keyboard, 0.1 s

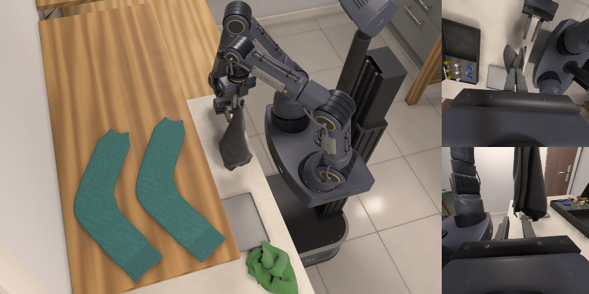R 100 1335 1041, 30 3 -95, -95 0 -30, 26. L 82 1124 960, 1 100 0, 88 0 47, 3. Base. Camera 1466, 3 82 57, 100 -3 0

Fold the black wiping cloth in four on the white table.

R> s1 L> z2
